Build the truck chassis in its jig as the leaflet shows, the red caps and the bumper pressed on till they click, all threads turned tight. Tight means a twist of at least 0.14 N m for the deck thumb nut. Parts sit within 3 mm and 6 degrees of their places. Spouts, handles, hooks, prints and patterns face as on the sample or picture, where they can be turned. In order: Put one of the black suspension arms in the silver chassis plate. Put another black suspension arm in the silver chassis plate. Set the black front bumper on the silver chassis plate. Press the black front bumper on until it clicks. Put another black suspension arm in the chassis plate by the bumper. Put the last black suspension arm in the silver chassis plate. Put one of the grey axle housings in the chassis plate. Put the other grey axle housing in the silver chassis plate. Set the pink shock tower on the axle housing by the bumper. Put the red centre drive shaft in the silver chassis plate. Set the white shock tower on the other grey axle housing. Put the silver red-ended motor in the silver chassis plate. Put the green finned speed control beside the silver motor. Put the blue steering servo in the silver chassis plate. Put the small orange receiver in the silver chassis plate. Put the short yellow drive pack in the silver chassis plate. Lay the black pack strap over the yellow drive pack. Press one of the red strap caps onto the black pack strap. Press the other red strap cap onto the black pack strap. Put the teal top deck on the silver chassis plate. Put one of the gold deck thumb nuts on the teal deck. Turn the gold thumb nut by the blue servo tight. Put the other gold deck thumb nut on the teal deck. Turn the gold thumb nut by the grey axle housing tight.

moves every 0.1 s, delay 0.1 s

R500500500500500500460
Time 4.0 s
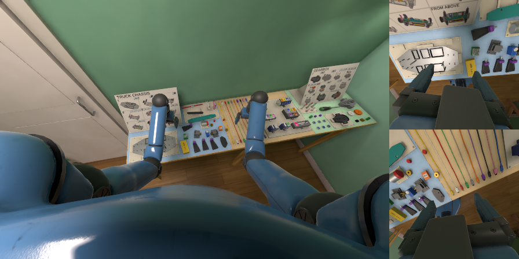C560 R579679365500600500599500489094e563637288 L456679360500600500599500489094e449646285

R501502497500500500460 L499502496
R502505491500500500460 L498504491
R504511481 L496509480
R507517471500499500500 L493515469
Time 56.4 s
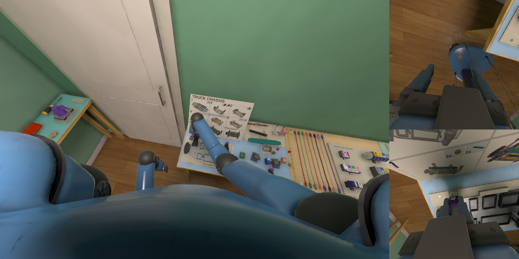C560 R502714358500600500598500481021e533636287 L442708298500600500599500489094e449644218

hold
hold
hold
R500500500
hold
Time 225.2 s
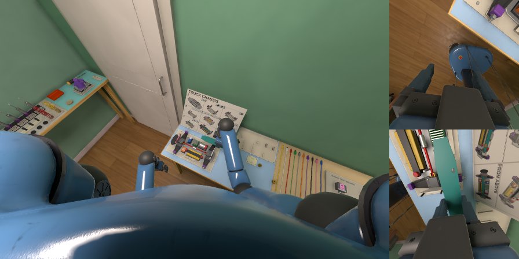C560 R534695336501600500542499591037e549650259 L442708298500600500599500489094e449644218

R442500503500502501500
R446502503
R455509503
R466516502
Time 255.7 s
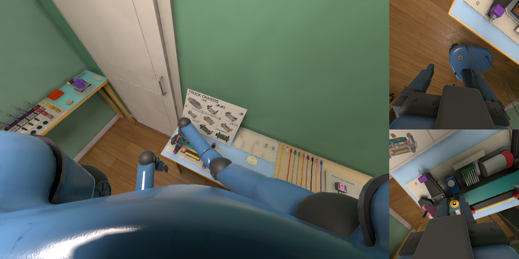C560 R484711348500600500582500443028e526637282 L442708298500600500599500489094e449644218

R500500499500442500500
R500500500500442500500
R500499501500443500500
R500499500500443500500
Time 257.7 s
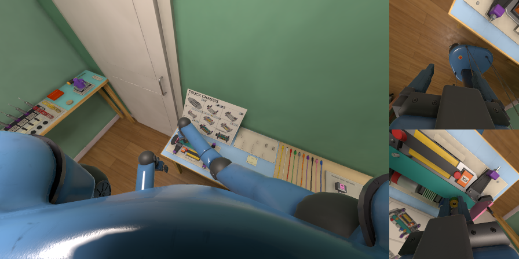C560 R484711348500600500405500468021e526637282 L442708298500600500599500489094e449644218

R500500500500525500500
R500500500500540500500
R500500500500552500500
R500500500500556500500
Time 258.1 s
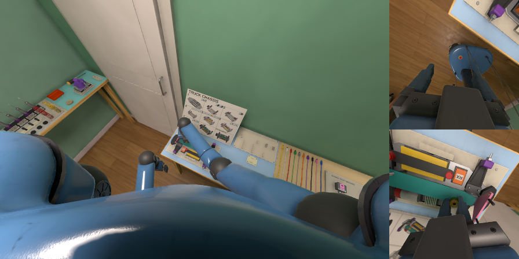C560 R484711348500600500400500506021e526637282 L442708298500600500599500489094e449644218

R500500500500557500500
R500500500500558500500
R500500500500558500500
R500500500500558500500
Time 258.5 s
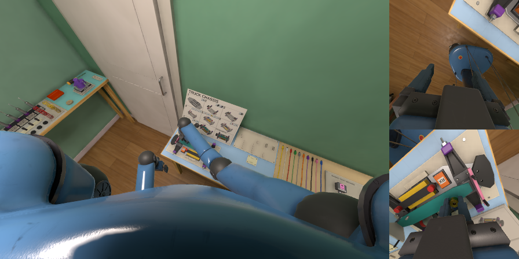C560 R484711348500600500441500581021e526637282 L442708298500600500599500489094e449644218

R500500500500558500500
R500500500500558500500
R500500500500557500500
R500500500500557500500
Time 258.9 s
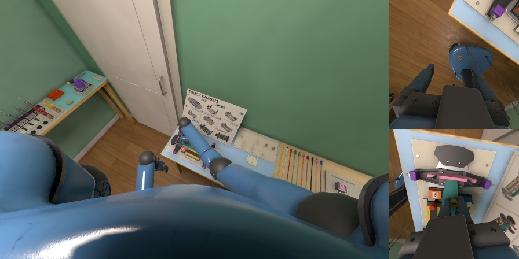C560 R484711348500600500526500597021e526637282 L442708298500600500599500489094e449644218

R500500500500558500500
R500500500500558500500
R500500500500558500500
R500500500500558500500
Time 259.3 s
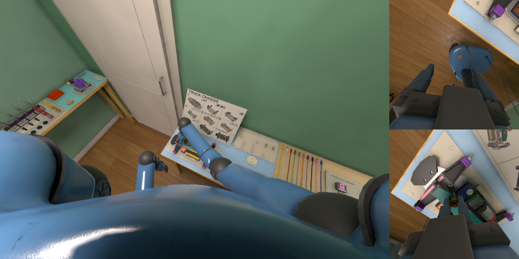C560 R484711348500600500591500541021e526637282 L442708298500600500599500489094e449644218

R500500500500558500500
R500500500500558500500
R500500500500558500500
R500500500500558500500
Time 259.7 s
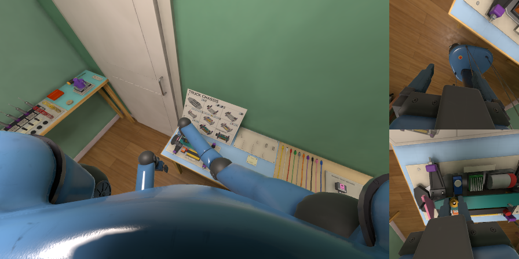C560 R484712348500600500589500455021e526637282 L442708298500600500599500489094e449644218

R500500500500557500500
R500500500500557500500
R500500500500558500500
R500500500500558500500
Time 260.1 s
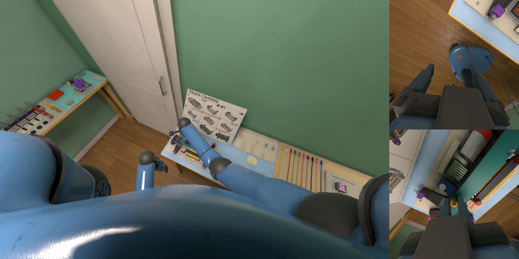C560 R484712348500600500521500402021e526637282 L442708298500600500599500489094e449644218

R500500500500556500500
R500500500500546500500
R500500500500534500500
R500500500500519500500
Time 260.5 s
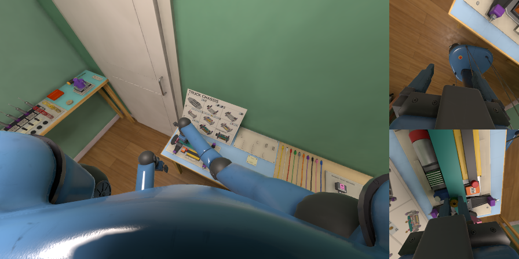C560 R484712348500600500443500418021e526637282 L442708298500600500599500489094e449644218

hold
R500500500500501500500
hold
R500500500500500500510
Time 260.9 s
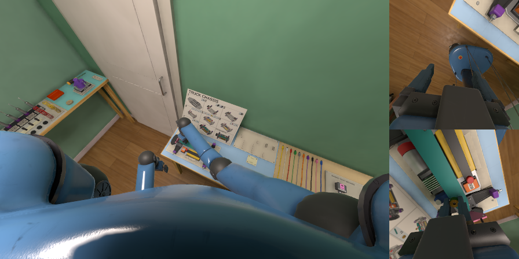C560 R484712348500600500430500428021e526637282 L442708298500600500599500489094e449644218

R500500500500498500508
R500500500500495500500
R500500500500487500500
R500500500500477500500
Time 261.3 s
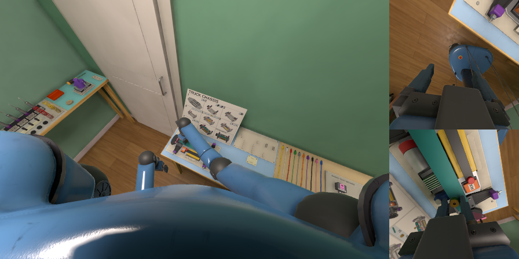C560 R484712348500600500435500424029e526637282 L442708298500600500599500489094e449644218

R500499500500463500500
R500499500500450500500
R500500499500445500500
R500500499500444500500
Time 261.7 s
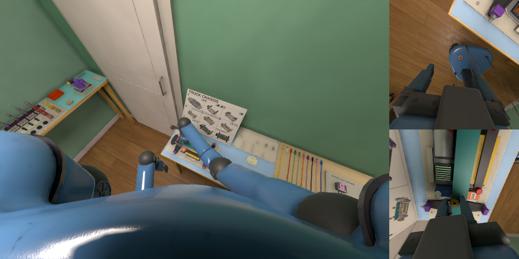C560 R484712348500600500492500400029e526637282 L442708298500600500599500489094e449644218

R500500500500444500500
R500500500500444500500
R500500500500443500500
R500499500500443500500
